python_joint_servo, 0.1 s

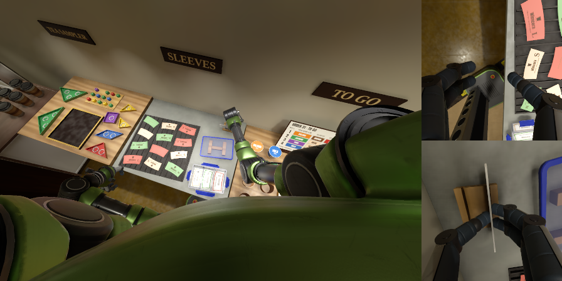R joints 2 9 75 -21 -53 -143, 567 -261 52, -5 3 -100, -86 50 6, 0, tips 0 -8 145, 12 6 146, -12 6 146. L joints 54 -16 128 41 -101 98, 314 420 217, 8 13 -99, 80 -61 -1, 45, tips 0 32 145, 12 -31 146, -12 -30 147. Torso joints 831. Base. Camera 91 -14 954, 40 -9 -91, -23 -97 0
right.servo_j([0.028, 0.163, 1.313, -0.361, -0.930, -2.503])
right.gripper.move(0.000)
right.move_thumb(0.000, -0.008, 0.145)
right.move_index(0.012, 0.006, 0.146)
right.move_middle(-0.012, 0.006, 0.146)
left.servo_j([0.937, -0.276, 2.240, 0.707, -1.765, 1.711])
left.gripper.move(0.045)
left.move_thumb(0.000, 0.032, 0.145)
left.move_index(0.012, -0.031, 0.146)
left.move_middle(-0.012, -0.030, 0.147)
torso.move(0.831)
base.move(0.000, 0.000, 0.000)

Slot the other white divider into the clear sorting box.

right.servo_j([0.028, 0.148, 1.399, -0.346, -1.008, -2.457])
right.move_thumb(0.000, 0.000, 0.140)
right.move_index(0.012, -0.001, 0.142)
right.move_middle(-0.012, -0.001, 0.142)
left.move_thumb(0.000, 0.033, 0.145)
left.move_index(0.012, -0.031, 0.147)
left.move_middle(-0.012, -0.031, 0.147)
